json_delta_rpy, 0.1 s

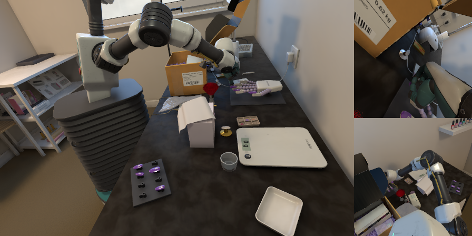R 579 -394 784, 20 -22 -95, 56 83 -7, 0, tips 17 38 106, 19 52 107, 7 45 63, -10 42 56, -22 42 51. Base. Camera -5 -1057 1195, 31 78 -55, 87 -46 -16

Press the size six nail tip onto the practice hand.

{"arm": {"position": {"x": -0.1, "y": -2.5, "z": 6.5}, "rotation": {"roll": 0.2, "pitch": 0.3, "yaw": 1.7}}}
